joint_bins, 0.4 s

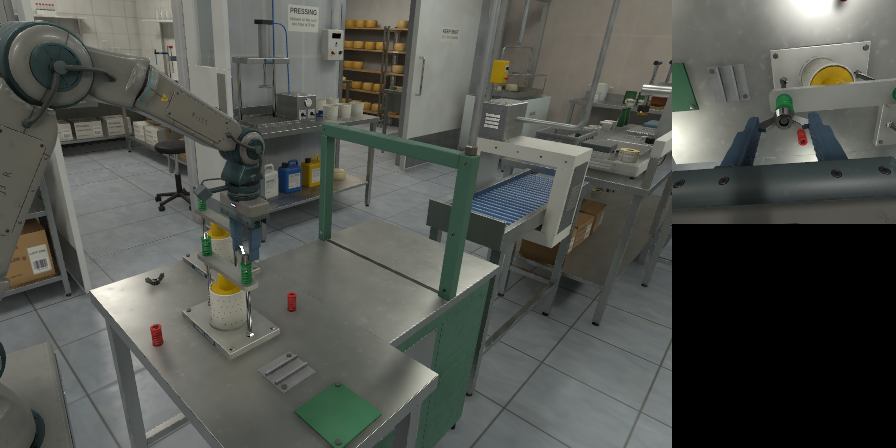R joints -20 24 -3 98 2 59 7, 539 154 243, -1 0 -100, -16 99 0, 51. Torso joints 534. Base. Camera 196 -613 663, 55 73 -40, 81 -59 4

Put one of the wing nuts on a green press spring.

128 128 128 128 128 128 128 145 128 128 128 128
